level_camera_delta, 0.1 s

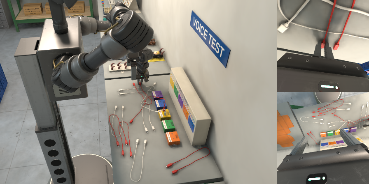R -29 612 974, 0 100 0, -20 0 98, 110. L 16 1071 1527, -7 95 31, -98 0 -21, 12. Base. Camera 1086, 0 60 80, 100 0 0

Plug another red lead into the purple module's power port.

R500500500 L507457487494495489488 B500500500
